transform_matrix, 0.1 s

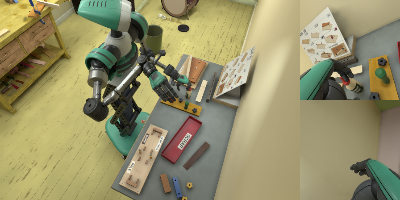R 479 -297 610, 81 -14 -57, 32 -71 63, 96, tips 15 -12 123, 21 106 124, 4 106 125, -13 107 122, -28 104 102. L 440 120 163, 7 3 -100, -89 -44 -8, 45, tips 15 -17 124, 24 -77 125, 6 -77 126, -10 -40 66, -22 -39 60. Base. Camera 627 -888 1375, -25 54 -81, 91 42 0
right matrix: 0.495 0.317 0.809 0.479 0.689 -0.711 -0.143 -0.297 0.529 0.628 -0.570 0.610; gripper: 0.096; thumb: 0.015 -0.012 0.123; index: 0.021 0.106 0.124; middle: 0.004 0.106 0.125; ring: -0.013 0.107 0.122; little: -0.028 0.104 0.102
left matrix: 0.442 -0.894 0.072 0.440 -0.897 -0.441 0.027 0.120 0.008 -0.077 -0.997 0.163; gripper: 0.045; thumb: 0.015 -0.017 0.124; index: 0.024 -0.077 0.125; middle: 0.006 -0.077 0.126; ring: -0.010 -0.040 0.066; little: -0.022 -0.039 0.060
base: 0.000 0.000 0.000

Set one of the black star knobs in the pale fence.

left matrix: 0.473 -0.880 0.036 0.441 -0.881 -0.473 0.003 0.109 0.015 -0.033 -0.999 0.119; little: -0.021 -0.039 0.060
